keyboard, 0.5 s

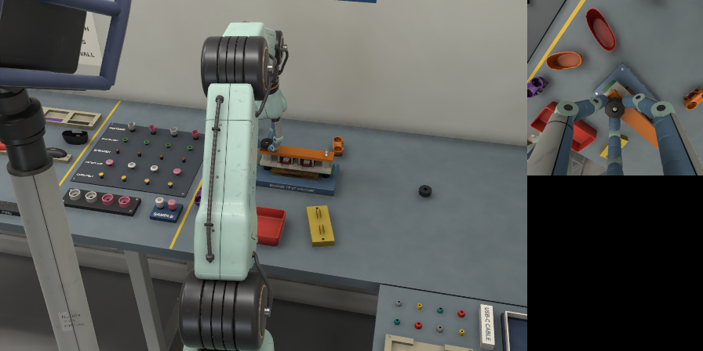R -13 901 1178, 0 100 -1, 100 0 5, 25, tips 0 -21 147, 17 10 146, -18 10 147. Base. Camera 1002, -1 65 76, 100 2 0

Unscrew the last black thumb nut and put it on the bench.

> d1 q60 x14
